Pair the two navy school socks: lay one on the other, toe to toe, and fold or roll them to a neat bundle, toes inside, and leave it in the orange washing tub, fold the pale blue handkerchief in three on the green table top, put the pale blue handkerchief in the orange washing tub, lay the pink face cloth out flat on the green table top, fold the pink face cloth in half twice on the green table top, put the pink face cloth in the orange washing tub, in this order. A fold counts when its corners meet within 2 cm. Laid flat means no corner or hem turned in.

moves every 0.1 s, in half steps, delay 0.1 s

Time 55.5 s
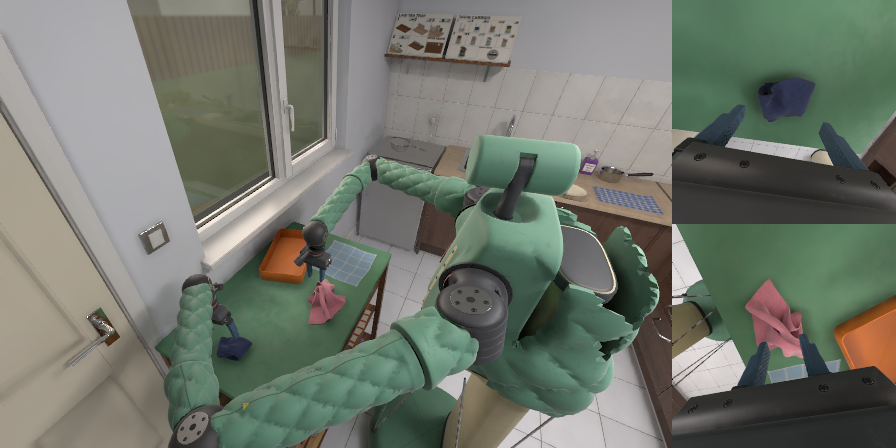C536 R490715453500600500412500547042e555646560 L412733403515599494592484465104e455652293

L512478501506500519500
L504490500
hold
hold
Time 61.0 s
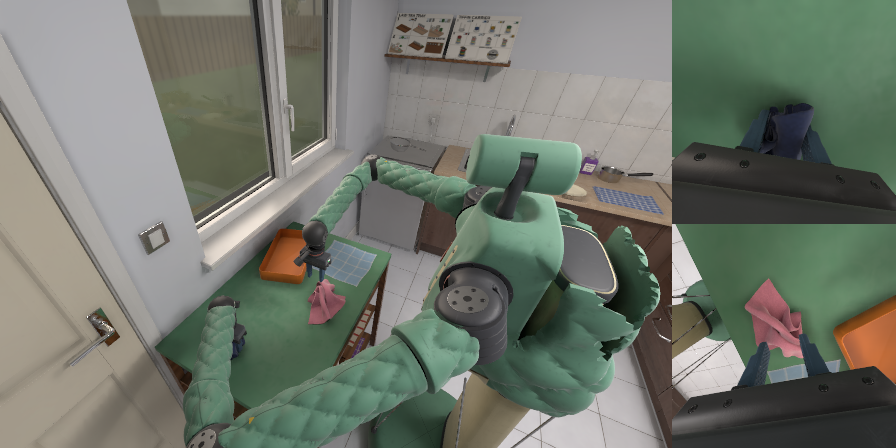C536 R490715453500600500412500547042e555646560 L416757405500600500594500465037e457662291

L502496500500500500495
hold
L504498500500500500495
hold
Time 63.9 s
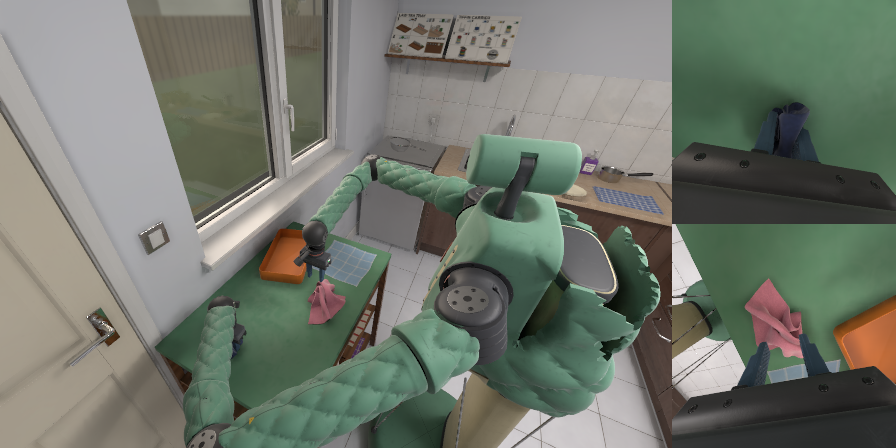C536 R490715453500600500412500547042e555646560 L416757405500600500594500465021e458662291

R504498502 L504434504e491474505
R515498514 L506410523500492500505
R529502531 L514404546498480500500
R554506562 L520418580498462500500
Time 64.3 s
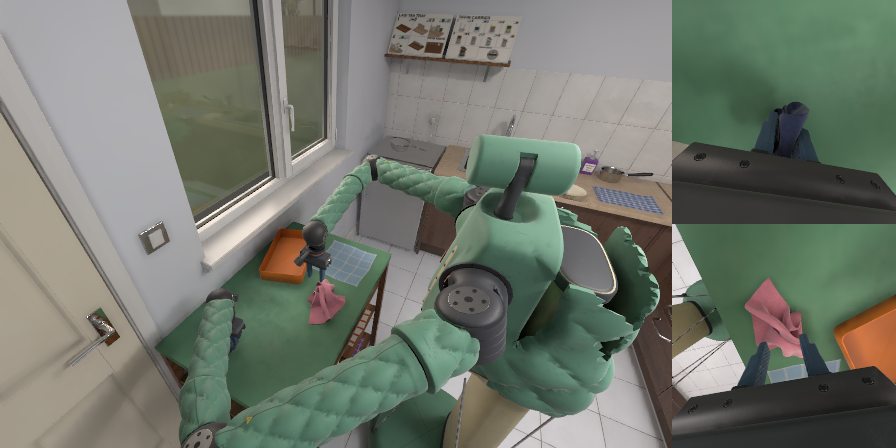C536 R491715454500600500412500547042e556646561 L416746406500600501594500467020e457657290

R574510588e597500558 L526442605500446500500e469500591
R583512599e614496562 L530456622500438500500e467506609
R583512599500502500500e621496556 L530462626500436500500e470510616
R583512595e626498551 L528472623500438500500e476514622
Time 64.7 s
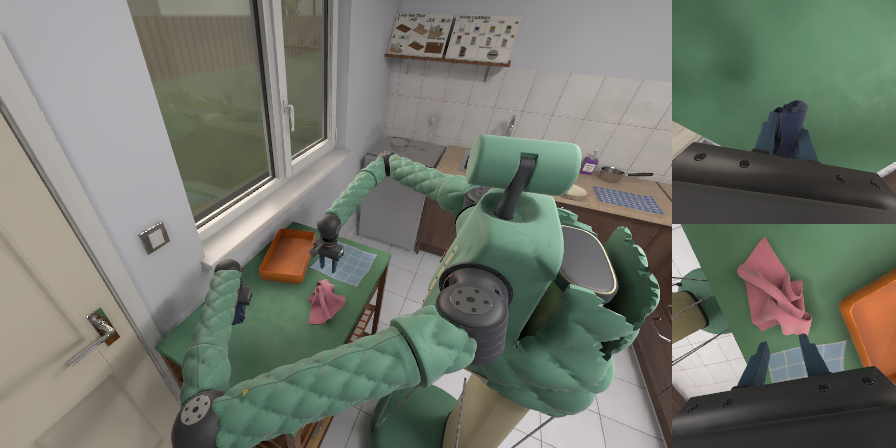C536 R504718470500600500412500547042e576646573 L421733427500600500600500501020e451655305

R585512597e634496546 L528480623500436500500e481516627
R583512597e639494538 L530488624502436500500
R583512597e642494530 L532496626502436502505
R585512599500502498500e643494520 L529498628500434502500
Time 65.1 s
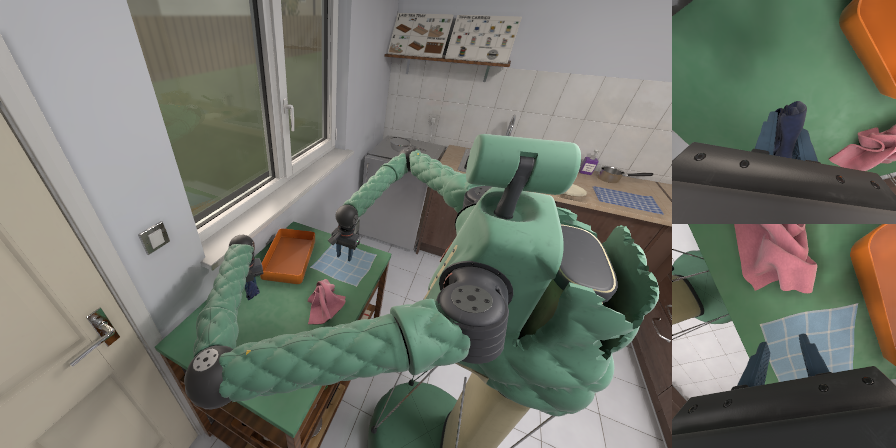C536 R519720488499600499412500548042e605644583 L426729450500600500591500541019e447657329

R583512597e638488512 L528498625500436500500
R583510597 L528500625502436500500
R579510592 L528502619502438502500
R572510582502502500500 L524500607502444502500
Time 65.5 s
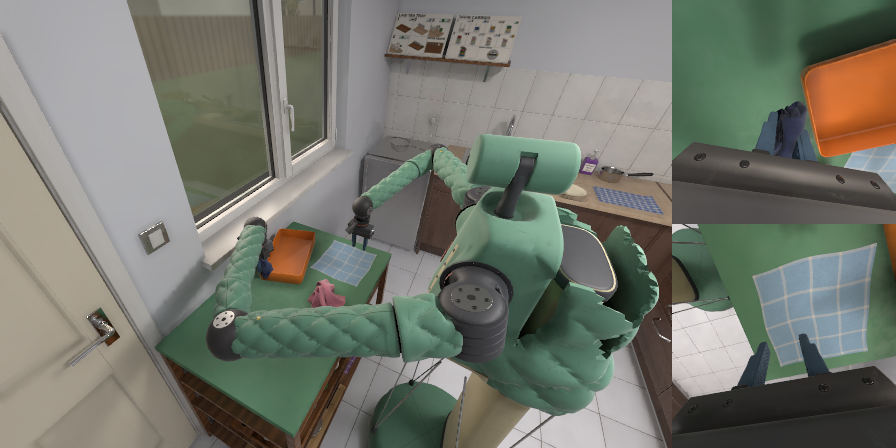C536 R539724512500600499412500548042e639642586 L433729481501600499558500582019e448661356

R567508575 L522500599502448500500e527514615
R554506560 L518502578502458500505e525506595
R543504549 L514500562502466502500e524508581
R525500527 L507498533502480502500
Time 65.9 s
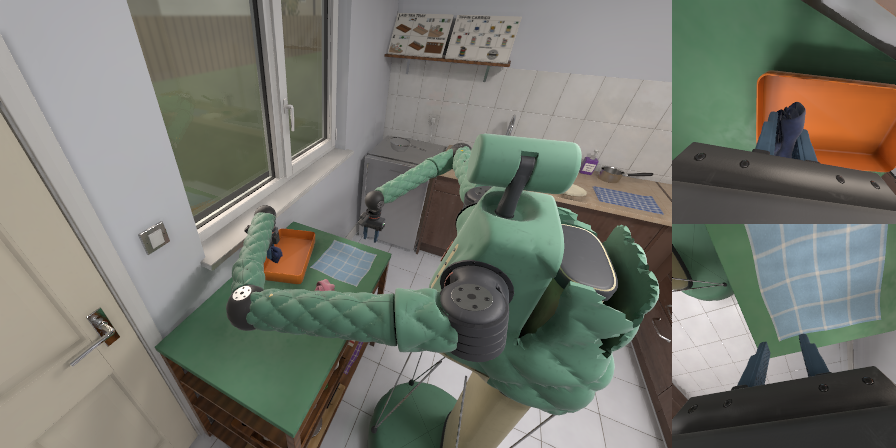C536 R552726527500600499413500549042e663639582 L437730500500600500527500596019e452663376

L503498508500492500500
hold
hold
R500498498
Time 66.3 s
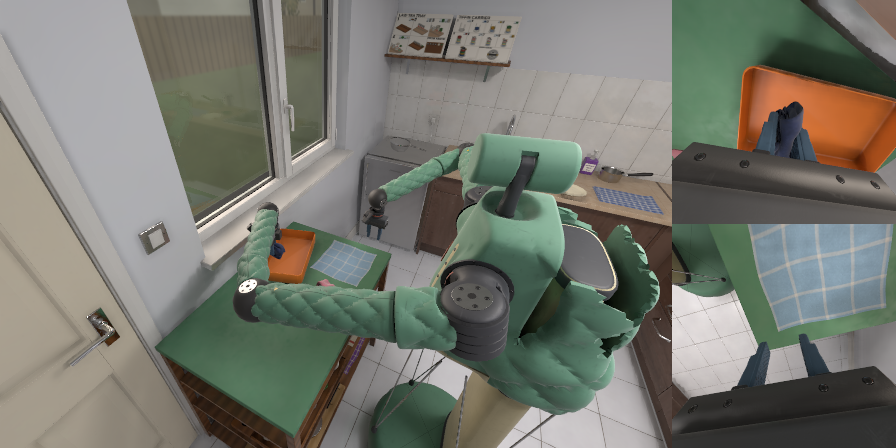C536 R556727532500600500413500549042e668638581 L439730507500600500515500599018e454664381

hold
hold
hold
hold
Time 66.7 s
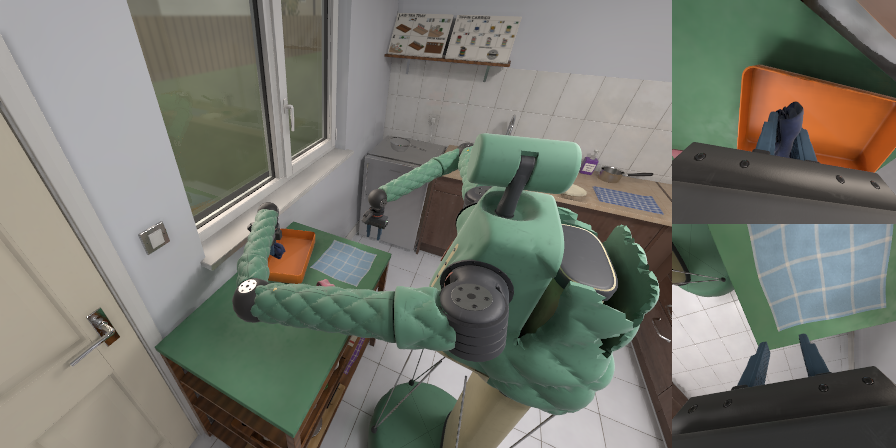C536 R556727533500600500413500549042e668638581 L439730507500600500516500599018e454664381

hold
hold
R499496494 L499496494
hold
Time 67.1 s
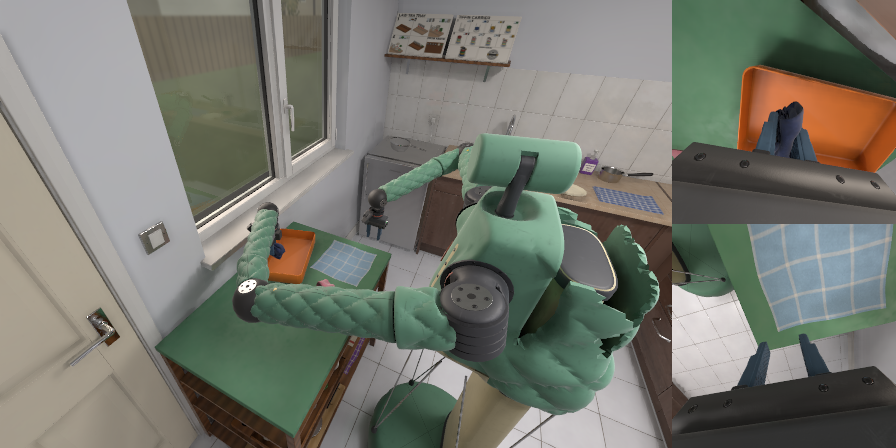C536 R556727532500600500413500549042e668638581 L439730507500600500516500599018e454664381

hold
hold
hold
L500522498
L500548498
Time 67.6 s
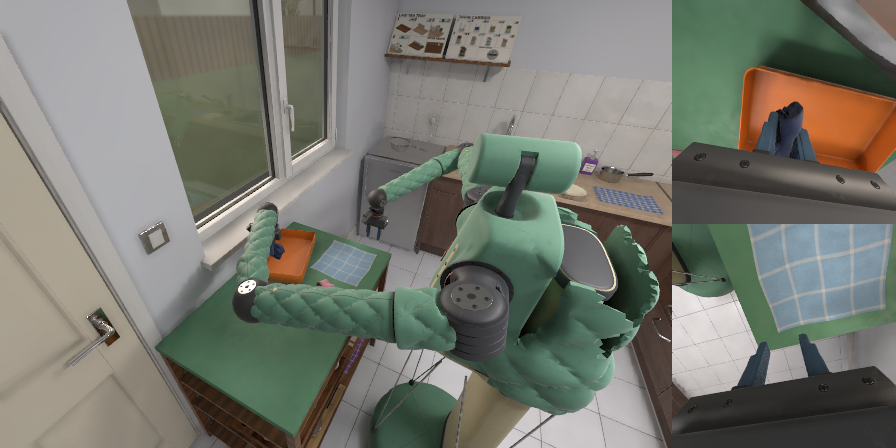C536 R556727532500600500413500549042e667638581 L439730507500600500516500599018e454664381

L500566498
L498564498
L500564496e518534522
L500556498e516526522
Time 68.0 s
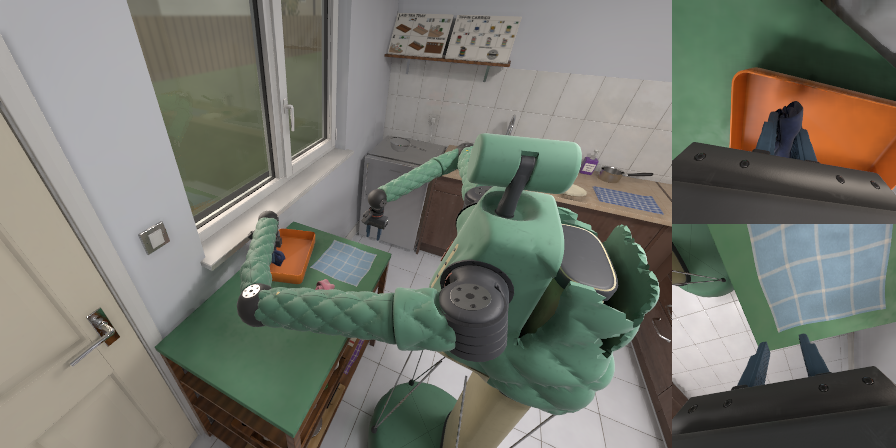C536 R556727532500600500413500549042e667638581 L438743507500600499516500599018e456671382

L502544498
L502534498
L500516498
hold
